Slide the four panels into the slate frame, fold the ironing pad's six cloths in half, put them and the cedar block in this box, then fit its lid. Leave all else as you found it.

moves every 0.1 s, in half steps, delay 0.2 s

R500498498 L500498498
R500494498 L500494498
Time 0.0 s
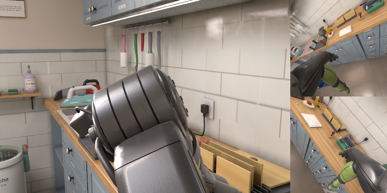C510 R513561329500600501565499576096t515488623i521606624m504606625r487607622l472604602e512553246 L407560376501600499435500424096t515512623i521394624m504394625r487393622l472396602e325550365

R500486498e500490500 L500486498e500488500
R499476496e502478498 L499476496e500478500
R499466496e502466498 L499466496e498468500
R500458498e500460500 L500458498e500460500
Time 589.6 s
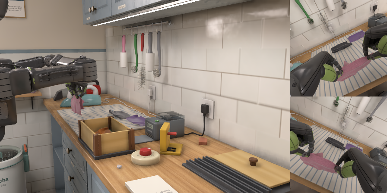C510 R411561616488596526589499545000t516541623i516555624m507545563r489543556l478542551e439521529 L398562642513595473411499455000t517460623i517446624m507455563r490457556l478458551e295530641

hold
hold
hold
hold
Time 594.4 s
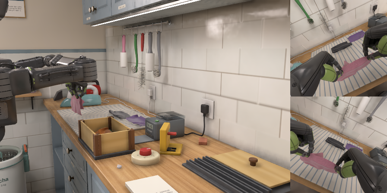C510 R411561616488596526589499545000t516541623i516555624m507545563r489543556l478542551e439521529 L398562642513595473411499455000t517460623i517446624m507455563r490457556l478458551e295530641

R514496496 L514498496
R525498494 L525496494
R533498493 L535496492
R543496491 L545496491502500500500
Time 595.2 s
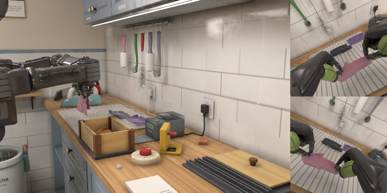C510 R423561615488596526589499545000t516541623i516555624m507545563r489543556l478542551e445521522 L410561641512596473410499455000t517460623i517446624m507455563r490457556l478458551e308532644

R551498490 L551496492
R551502488500500500500 L551500490
R549506488 L551506490
R547510489 L551510490
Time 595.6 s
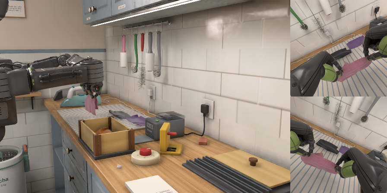C510 R435561613487595527590500544000t516541623i516555624m507545563r489543556l478542551e448522517 L423561639512596473410499455000t517460623i517446624m507455563r490457556l478458551e320533645

R545512489 L549512488
R544516487 L545516489e546498495
R539518488 L539518488e538502494
R524522488 L524520488
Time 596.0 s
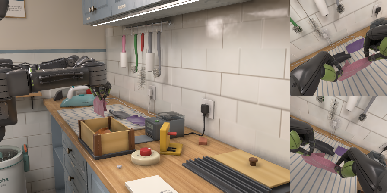C510 R444564611487596527590500544000t516541623i516555624m507545563r489543556l478542551e451524512 L433564638512596473410499456000t517460623i516446624m507455563r490457556l478458551e330533644

R510524488 L510526488
R502520489 L503524491
R499512492 L501514492
R499506494 L499504494
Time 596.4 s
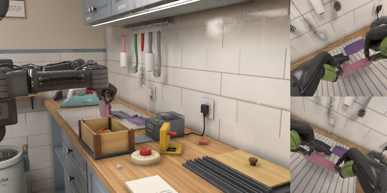C510 R449569609487596527590500544000t516541623i516555624m507545563r489543556l478542551e452527510 L438570636512596473411499455000t517460623i516446624m507455563r490457556l478458551e333536643

L499500496
hold
hold
hold
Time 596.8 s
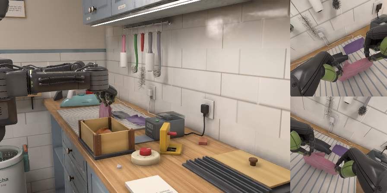C510 R449571609487596527590500544000t516541623i516555624m507545563r489543556l478542551e453527509 L438571636513596474411500455000t517460623i516446624m507455563r490457556l478458551e333536643

hold
R497502496 L497502494
R493506495 L493506493
R491510493 L489510494
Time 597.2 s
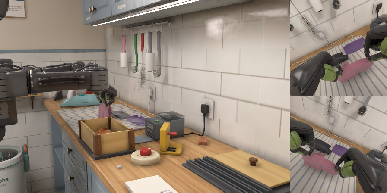C510 R449571609487596527590500544000t516541623i516555624m507545563r489543556l478542551e453527509 L438571636513596474411500455000t517460623i516446624m507455563r490457556l478458551e333536643

R488514490 L487514492
R484520488 L484520488
R482524489 L484524486
R480524487 L480524487
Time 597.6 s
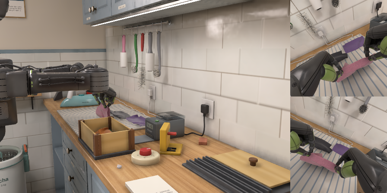C510 R447575607487596527590500544000t516541623i516555624m507545563r489543556l478542551e453529509 L435575634513596474411500455000t517460623i516446624m507455563r490457556l478458551e330538643

R480524487 L478522487
R478522487 L477522485500502500500
R477520485 L475520486
R475520484 L475520484
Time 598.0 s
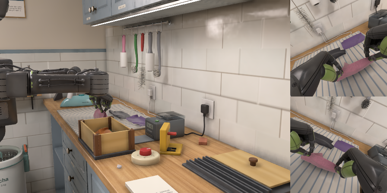C510 R443580606487596527590499544000t516541623i516555624m507545563r489543556l478542551e453532509 L431580632513596474410500455000t517460623i516446624m507455563r490457556l478458551e326540644

R477520485 L475520484
R475520486 L475520484
R475520486 L475520486
R475520486 L475518486
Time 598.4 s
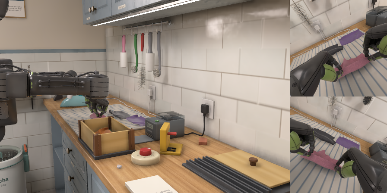C510 R438585603487595527590499544000t516541623i516555624m507545563r489543556l478542551e453535508 L426585629513596474410500456000t517460623i516446624m507455563r490457556l478458551e321542644

R477518485 L475518486
R480516487 L478516487
R484514490 L482514489
R489510492 L488510490
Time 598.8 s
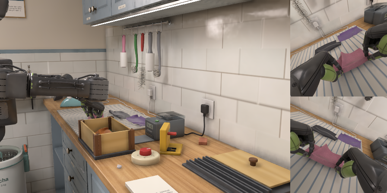C510 R433589600487595527590500544000t516541623i516555624m507545563r489543556l478542551e452538508 L420590627513596474410500456000t517460623i517446624m507455563r490457556l478458551e316543643

R493506493 L493506493
hold
hold
R500498498 L499498496
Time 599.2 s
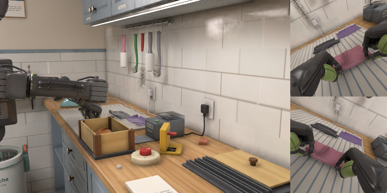C510 R431592599487596527590500544000t516541623i516555624m507545563r489543556l478542551e452539508 L418592626512596474410500456000t517460623i517446624m507455563r490457556l478458551e314543643

hold
hold
hold
hold
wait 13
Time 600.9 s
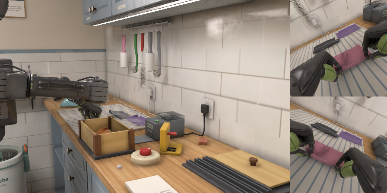C510 R431592599487596527590500544000t516541623i516555624m507545563r489543556l478542551e452539508 L418592626512596474410499456000t517460623i516446624m507455563r490457556l478458551e314544643

hold
hold
hold
hold
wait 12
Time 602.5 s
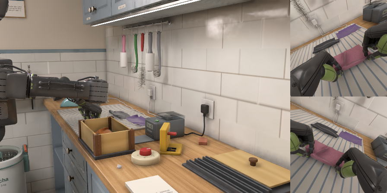C510 R431592599487596527590500544000t516541623i516555624m507545563r489543556l478542551e452539508 L418592626512596474410499456000t517460623i516446624m507455563r490457556l478458551e314544643

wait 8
Lt500492497i502507497m500500502r500501502l500501501
Lt499503500i500496500m500503504r500501504l500501503
Lt498512501i498488501m500501509r500502508l501503506
Lt498514501i498487501m500501505l501501505
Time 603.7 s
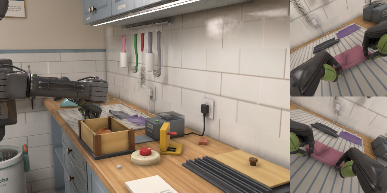C510 R431592599487596527590500544000t516541623i516555624m507545563r489543556l478542551e452539508 L418592626512596474410499456000t517460623i517446624m507455564r490458557l478459551e314544643

Lm500500503r500500504
Lm499500502r500500502l500500502
Li500499500r500500502
Lm500500502l500500502
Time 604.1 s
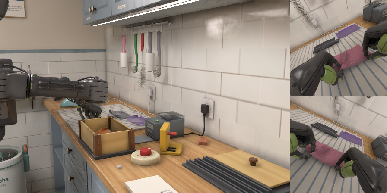C510 R431592599487596527590500544000t516541623i516555624m507545563r489543556l478542551e452539508 L418592626512596474410499456014t515474624i515433625m507457571r490459564l479460557e314544643

Lm500500502
Lm500500502
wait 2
L500492498e504492501
L502486500498500502500
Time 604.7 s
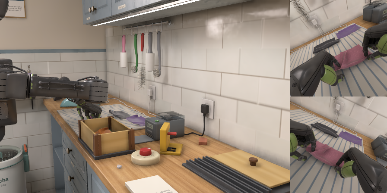C510 R431592599487596527590500544000t516541623i516555624m507545563r489543556l478542551e452539508 L418592626512596474410499456015t515474624i515432625m506457574r490459566l478460559e314544643

L502476502497500505500
L505470503497500507500
L507466507497498509500
L512466512495498509500
